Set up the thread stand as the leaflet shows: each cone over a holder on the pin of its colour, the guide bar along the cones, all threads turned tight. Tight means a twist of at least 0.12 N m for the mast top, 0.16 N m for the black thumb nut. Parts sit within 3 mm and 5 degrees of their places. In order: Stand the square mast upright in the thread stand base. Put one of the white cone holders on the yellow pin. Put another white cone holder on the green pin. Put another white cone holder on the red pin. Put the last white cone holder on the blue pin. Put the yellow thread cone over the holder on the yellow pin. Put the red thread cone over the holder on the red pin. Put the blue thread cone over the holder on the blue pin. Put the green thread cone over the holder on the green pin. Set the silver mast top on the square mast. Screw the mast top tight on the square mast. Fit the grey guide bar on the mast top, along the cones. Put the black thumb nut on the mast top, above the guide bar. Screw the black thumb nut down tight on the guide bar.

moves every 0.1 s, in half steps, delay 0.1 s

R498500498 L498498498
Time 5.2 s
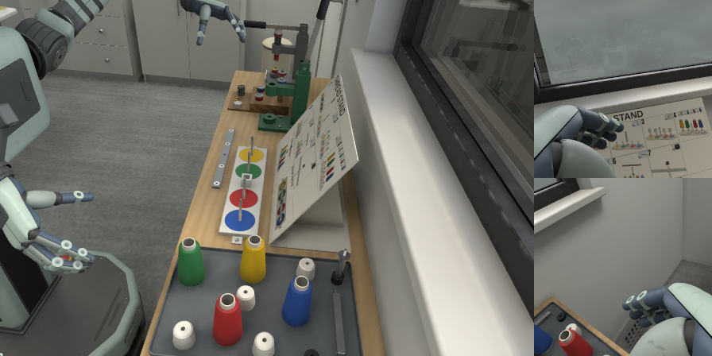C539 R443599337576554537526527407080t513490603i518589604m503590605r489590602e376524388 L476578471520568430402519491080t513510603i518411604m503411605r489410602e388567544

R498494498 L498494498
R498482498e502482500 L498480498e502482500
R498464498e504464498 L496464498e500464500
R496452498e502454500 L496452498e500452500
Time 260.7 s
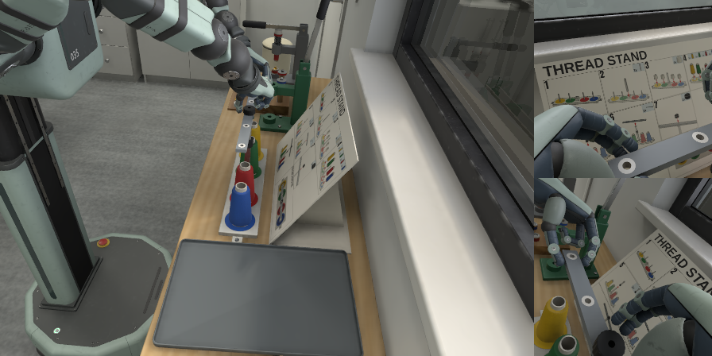C539 R496607443475593529576500565038t513514604i520565606m505564605r491534555e444525373 L497612478495571430400500507021t512478604i520443605m506443605r492466555e436537557

R500500502500418500500t500503500i500498500m500498500
R496500502500438500500t500501500i500499500m500499500
R494498500500464500500
hold
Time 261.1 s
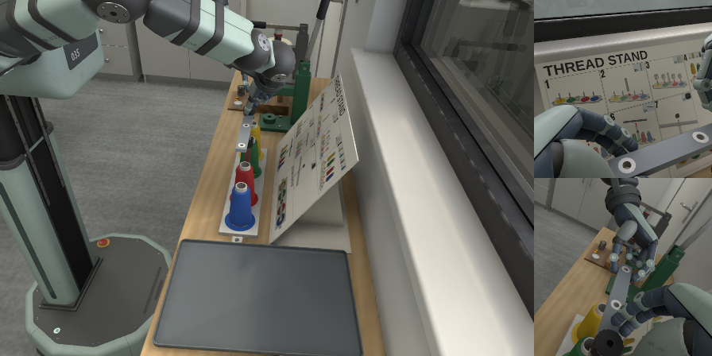C539 R496607443464593510525500597035t513515604i520563606m505563605r491534555e452533381 L497612478495571429400500507021t512478604i520443605m506443605r492466555e436537557

hold
hold
R498502498t500501500i500498500m500499500
R498506500t500504500i500495500m500495500
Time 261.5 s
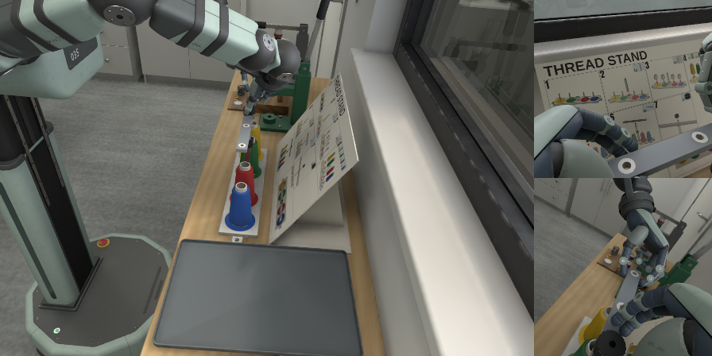C539 R496607443463593507520500598035t513515604i520563606m505563605r491534555e452534383 L497612478495571429400500507021t512478604i520443605m506443605r492466555e436537557

R496504500i500494500
R496500498500502500500t500504500i500494500m500495500
Rt500504500i500494500m500495500
R496498498500504500500t500504500i500494500m500495500
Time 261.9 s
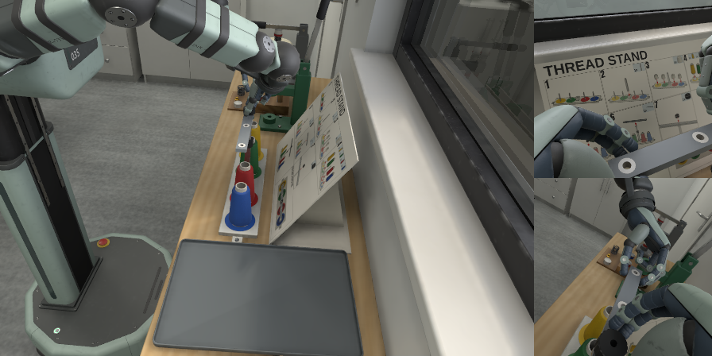C539 R496608444463593508520500598027t513519604i520558606m505558605r491534555e452534383 L497612478495571429400500507021t512478604i520443605m506443605r492466555e436537557

R496498498500516500500t500504500i500496500m500497500
R498498496500532500500t500509498i500495498m500495498
R496500494500548500500t503528490i498486495m499487494r500500498
R494498494500562500500t506542477i497478490m499479489
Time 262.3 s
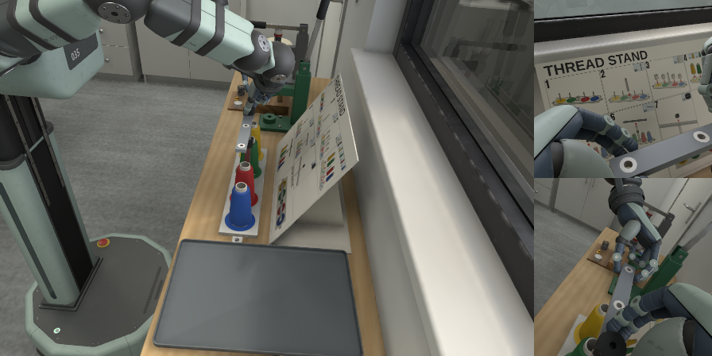C539 R496608444464593512532500595022t513520605i520554606m506556606r491534555e451532380 L497612478495571429400500507021t512478604i520443605m506443605r492466555e436537557

R494498496500570500500t506545473i496476489m499477487r500500498
R494498496502568500500t506544473i495475488m500475486r500500498e477480469
R496500496502556500500t504541474i493478489m503474485r500500498
R500500496500540500500t503538476m503472484r500500498
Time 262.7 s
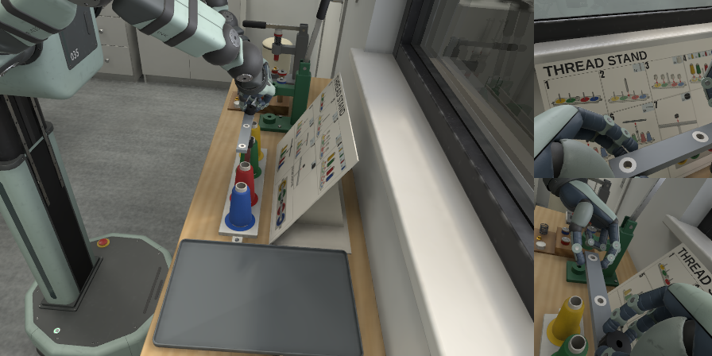C539 R495608444474593527573500569013t516527603i522550604m501557605r491534553e445526373 L497611478495571429400500507021t512478604i520443605m506443605r492466555e436537557

R500502496498520500500m501470483r500500498
Rt501536477i495481491m500468482r500500498
Rt499525482i496483492m499476488r500500498
R490506484500500502500i496481490r500501498
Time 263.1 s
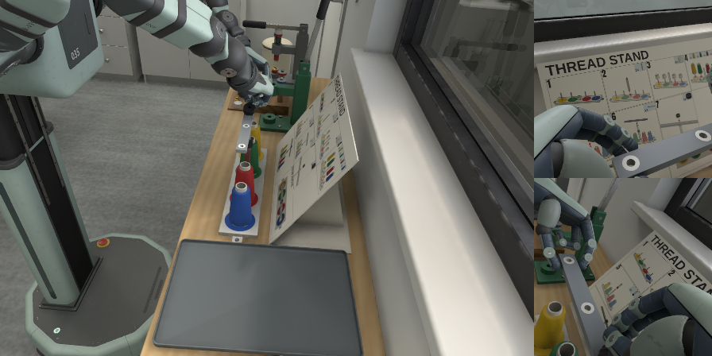C539 R496607445481593532584499554000t520542598i519545603m505548602r491534551e443524372 L497612479495570429400500507021t512478604i520443605m506443605r492466555e436537557

R486506484m499483490r500501498
Rt500521484i495479489m498484490r500501498
Rt499517488i496481491m499486492r500501498
R496498498500500500500t499514491i496483492m499487493
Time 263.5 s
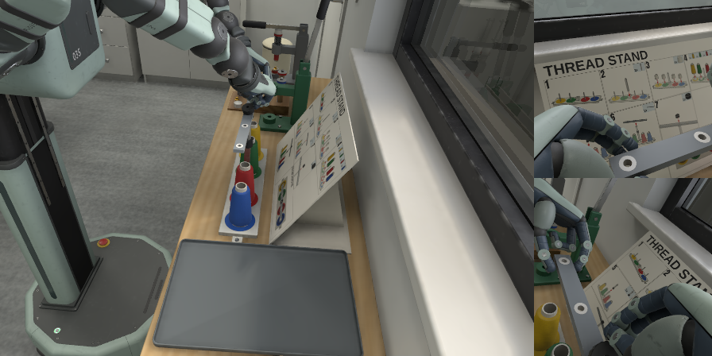C539 R497606444482592533585498553000t518545597i520547605m505546603r491535548e443524371 L498612478495571429400500507021t512478604i520443605m506443605r492466555e436537557

hold
Rt500515490
Rt499511493i496486493m500493495
Rt498507496i496489495m499495497
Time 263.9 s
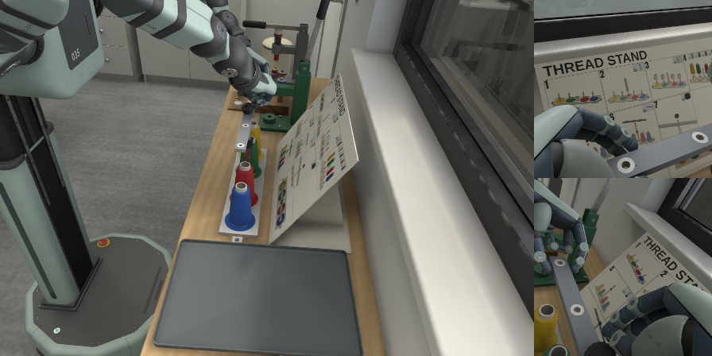C539 R498606444483592534585497552000t517544598i522547605m505543602r491536547e443523371 L497612478495571429400500507021t512478604i520443605m506443605r492466555e436537557

Rt499508497i495489496m500498501r500500501
Rt500509496
Ri496488496m500498501
R496500498i498489495m500500501r500499501
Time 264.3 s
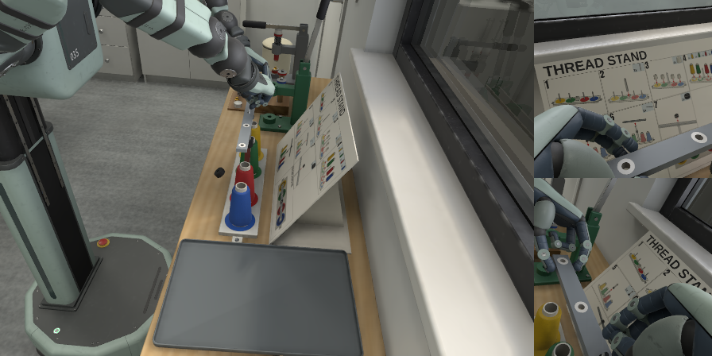C539 R497606444482592533585498553000t515544599i520546605m505536599r491536548e443524372 L497612478495571429400500507021t512478604i520443605m506443605r492466555e436537557

R490506496498498502500t499498500i499498499m501508503r500499503
R488510492498498504500t498480504i500511501m502521505r500499504
Rt497469505i501519502m502525506r500499505
Ri502518501m501524505r500499505
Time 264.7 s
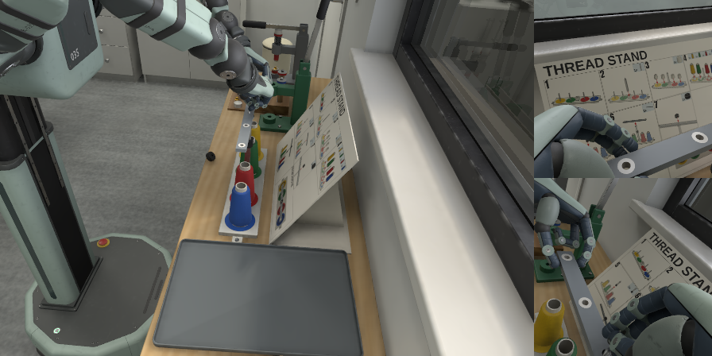C539 R496608443480593532584500554000t515542599i521548605m505541601r491535550e443524372 L497612478495571429400500507021t512478604i520443605m506443605r492466555e436537557

Ri500512500m499520504
Rm499508500
Ri498501499m499502499
hold
